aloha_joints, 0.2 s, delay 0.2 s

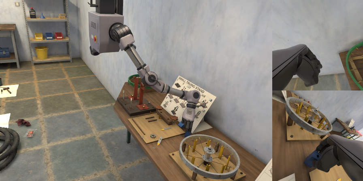R joints 21 30 46 -4 -90 120, 364 -646 71, 0 0 -100, -72 -69 0, 21, tips 15 30 124, 22 66 125, 5 66 125, -11 40 63, -27 38 57. L joints -5 39 126 17 -86 42, 440 420 282, 0 0 -100, -93 -37 0, 0, tips 21 -44 81, 20 -47 125, 5 -44 74, -11 -40 66, -27 -38 60. Torso joints 598. Base. Camera -508 -1497 871, 43 80 -42, 89 -44 6
[-0.086, 0.680, 2.207, 0.301, -1.494, 0.725, 0.00, 0.021, -0.044, 0.081, 0.020, -0.047, 0.125, 0.005, -0.044, 0.074, -0.011, -0.040, 0.066, -0.027, -0.038, 0.060, 0.369, 0.518, 0.803, -0.070, -1.571, 2.097, 0.22, 0.015, 0.030, 0.124, 0.022, 0.066, 0.125, 0.005, 0.066, 0.125, -0.011, 0.040, 0.063, -0.027, 0.038, 0.057, 0.598, 0.000, 0.000, 0.000]

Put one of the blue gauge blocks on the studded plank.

[-0.085, 0.681, 2.207, 0.301, -1.494, 0.725, 0.00, 0.021, -0.044, 0.081, 0.020, -0.048, 0.125, 0.005, -0.043, 0.075, -0.011, -0.040, 0.066, -0.027, -0.037, 0.060, 0.325, 0.550, 0.943, -0.031, -1.673, 2.089, 0.06, 0.017, 0.049, 0.117, 0.021, 0.056, 0.122, 0.005, 0.057, 0.121, -0.011, 0.041, 0.059, -0.027, 0.038, 0.054, 0.598, 0.000, 0.000, 0.000]
